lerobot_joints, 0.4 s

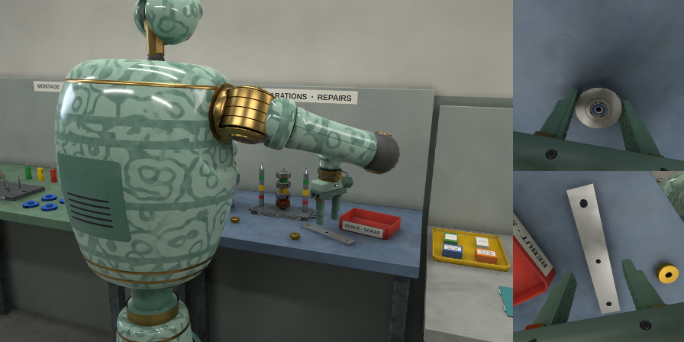R joints 70 48 -81 96 103 -99 8, 474 -265 906, 0 0 -100, -94 34 0, 56. L joints 62 20 -68 72 91 -106 -2, 532 133 866, 1 -1 -100, 99 15 1, 49. Torso joints 377. Base. Camera -737 -712 1372, 84 48 -25, 50 -87 1
{"right_j1.pos": 70.1, "right_j2.pos": 48.4, "right_j3.pos": -80.9, "right_j4.pos": 96.2, "right_j5.pos": 102.6, "right_j6.pos": -98.6, "right_j7.pos": 7.9, "right_grip.pos": 51, "left_j1.pos": 61.9, "left_j2.pos": 20.1, "left_j3.pos": -68.1, "left_j4.pos": 71.6, "left_j5.pos": 91.1, "left_j6.pos": -105.7, "left_j7.pos": -2.1, "left_grip.pos": 45, "t1.pos": 376.6, "forward.pos": 0.0, "left.pos": 0.0, "turn_left.pos": 0.0}

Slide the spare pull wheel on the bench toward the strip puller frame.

{"right_j1.pos": 70.0, "right_j2.pos": 48.4, "right_j3.pos": -80.8, "right_j4.pos": 96.1, "right_j5.pos": 102.6, "right_j6.pos": -98.6, "right_j7.pos": 7.9, "right_grip.pos": 51, "left_j1.pos": 61.5, "left_j2.pos": 19.8, "left_j3.pos": -68.1, "left_j4.pos": 70.9, "left_j5.pos": 90.3, "left_j6.pos": -104.9, "left_j7.pos": -2.7, "left_grip.pos": 36, "t1.pos": 376.6, "forward.pos": -0.1, "left.pos": 0.1, "turn_left.pos": 0.0}
